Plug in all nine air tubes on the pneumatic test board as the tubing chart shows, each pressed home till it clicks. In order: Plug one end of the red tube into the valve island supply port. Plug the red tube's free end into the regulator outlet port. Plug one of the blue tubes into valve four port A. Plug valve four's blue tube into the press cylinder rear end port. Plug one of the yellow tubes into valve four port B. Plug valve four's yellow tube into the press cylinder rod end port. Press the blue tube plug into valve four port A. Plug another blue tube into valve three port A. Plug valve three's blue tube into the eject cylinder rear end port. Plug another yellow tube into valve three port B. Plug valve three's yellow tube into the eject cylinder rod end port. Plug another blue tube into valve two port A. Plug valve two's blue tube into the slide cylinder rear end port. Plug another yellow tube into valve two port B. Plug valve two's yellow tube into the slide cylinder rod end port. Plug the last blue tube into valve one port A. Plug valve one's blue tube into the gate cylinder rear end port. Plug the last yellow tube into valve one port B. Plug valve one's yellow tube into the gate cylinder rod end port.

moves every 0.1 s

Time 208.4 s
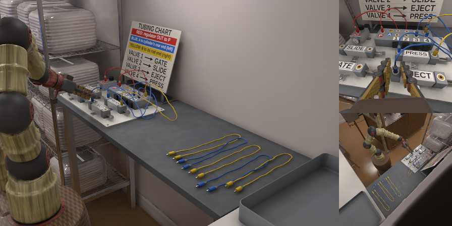C523 R408637630556553563575500433024e386547498

R490460483499500501500
R493449483498500502500
R496445484497500502500
R499442485497501503500
R501444483497501503500
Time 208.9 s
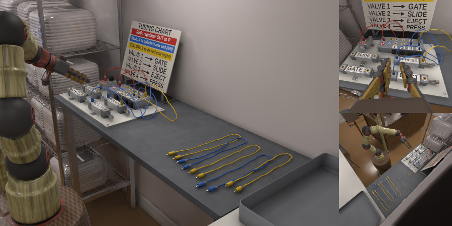C523 R405617623555556562575500434024e390541483

R508448478496501504500
R517455472494501505500
R529471465493502506500
R537488462492503507500
R543503461491503508500
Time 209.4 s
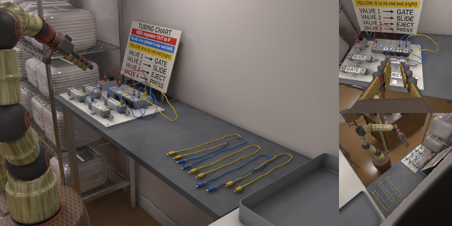C523 R415597608550568554573500432024e391539467

R544509463491503508500
R544513463491503508500
R544513463492503507500
R544513463492503507500
R544513463492503507500
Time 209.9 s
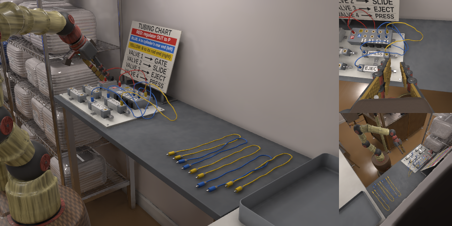C523 R437604590541581542571500430024e382539461

R544514463492503508500
R544514463492503507500
R544514463492503507500
R544514463491503507500
R544514462491504508500
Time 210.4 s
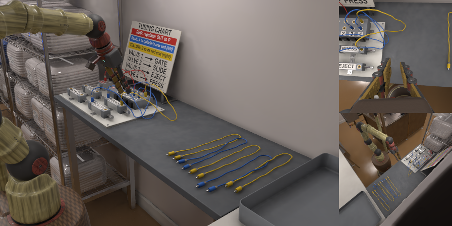C523 R458611572530591529568501427024e375537470

R544514463491503507500
R544514463492503507500
R544515463492503507500
R544515462492503507500
R543517463492503507500
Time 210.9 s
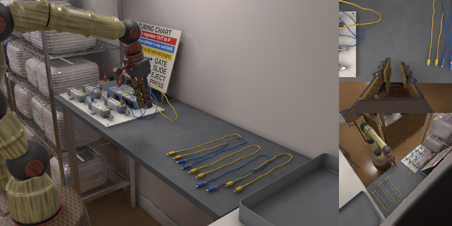C523 R480619554517597516565501424024e384535484

R542521464492503507500
R540526466492503507500
R537532469493502506500
R533537471494502506500
R527540475495502505500
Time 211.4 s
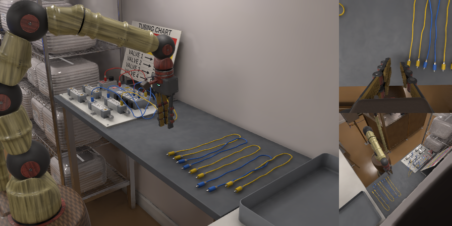C523 R499633539505600505562501422024e404536494

R523539479495501503500
R516531485496501502500
R511521490
R505510495
R501503498
